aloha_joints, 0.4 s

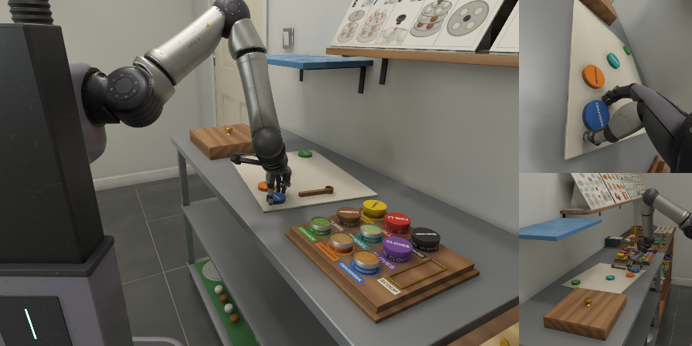R joints 143 38 -74 129 -68 57 24, 183 -466 23, 0 1 -100, 92 -40 0, 62, tips 12 2 104, 20 77 105, 5 77 106, -9 34 55. Torso joints 708. Base. Camera -619 -427 416, 92 1 -38, 1 -100 0
[2.503, 0.663, -1.291, 2.252, -1.192, 0.994, 0.424, 0.77, 0.012, 0.002, 0.104, 0.020, 0.077, 0.105, 0.005, 0.077, 0.106, -0.009, 0.034, 0.055, 0.708, 0.000, 0.000, 0.000]

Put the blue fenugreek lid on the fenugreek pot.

[2.506, 0.667, -1.293, 2.256, -1.183, 1.002, 0.411, 0.66, 0.012, 0.007, 0.104, 0.020, 0.072, 0.105, 0.005, 0.072, 0.106, -0.008, 0.034, 0.055, 0.708, 0.000, 0.000, 0.000]
